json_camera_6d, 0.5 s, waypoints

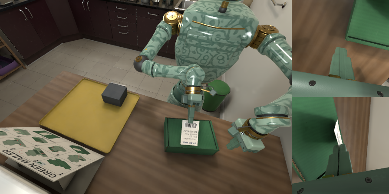R 202 107 620, -6 100 5, -2 5 -100, 0. L 348 203 562, -15 69 71, 6 -71 70, 0. Base. Camera 702, 2 -64 -77
{"right": {"position": [0.202, 0.107, 0.620], "rotation": [0.998, 0.065, -0.018, -0.021, 0.047, -0.999], "gripper": 0.000}, "left": {"position": [0.348, 0.203, 0.562], "rotation": [-0.987, -0.145, -0.068, 0.057, -0.713, 0.699], "gripper": 0.000}, "base": [0.000, 0.000, 0.000]}

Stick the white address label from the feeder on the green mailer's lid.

{"right": {"position": [0.201, 0.110, 0.646], "rotation": [0.998, 0.065, -0.019, -0.021, 0.044, -0.999], "gripper": 0.000}, "left": {"position": [0.286, 0.191, 0.585], "rotation": [-0.979, -0.180, -0.100, 0.069, -0.745, 0.664], "gripper": 0.000}, "base": [0.000, 0.000, 0.000]}
